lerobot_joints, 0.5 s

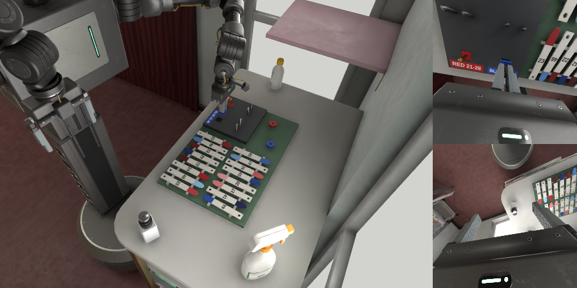R joints 133 28 -94 138 -70 37 -154, 339 -160 405, 0 0 -100, 0 100 0, 110. L joints 84 64 -106 123 -73 -14 -24, 379 398 96, 1 0 -100, 15 -99 0, 5. Torso joints 903. Base. Camera 908 -328 952, -39 51 -77, 78 63 2
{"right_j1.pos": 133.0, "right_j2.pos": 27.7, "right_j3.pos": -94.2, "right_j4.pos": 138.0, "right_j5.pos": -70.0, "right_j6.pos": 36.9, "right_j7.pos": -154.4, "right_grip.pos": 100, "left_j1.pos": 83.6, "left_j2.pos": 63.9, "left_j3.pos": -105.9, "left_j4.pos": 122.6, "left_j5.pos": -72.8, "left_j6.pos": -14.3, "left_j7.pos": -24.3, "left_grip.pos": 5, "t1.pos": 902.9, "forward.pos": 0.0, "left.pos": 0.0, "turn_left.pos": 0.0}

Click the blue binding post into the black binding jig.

{"right_j1.pos": 133.1, "right_j2.pos": 27.7, "right_j3.pos": -94.1, "right_j4.pos": 138.2, "right_j5.pos": -69.9, "right_j6.pos": 36.8, "right_j7.pos": -154.2, "right_grip.pos": 100, "left_j1.pos": 78.3, "left_j2.pos": 63.0, "left_j3.pos": -107.0, "left_j4.pos": 121.8, "left_j5.pos": -68.7, "left_j6.pos": -18.7, "left_j7.pos": -24.6, "left_grip.pos": 0, "t1.pos": 902.9, "forward.pos": -0.2, "left.pos": 0.0, "turn_left.pos": 0.0}
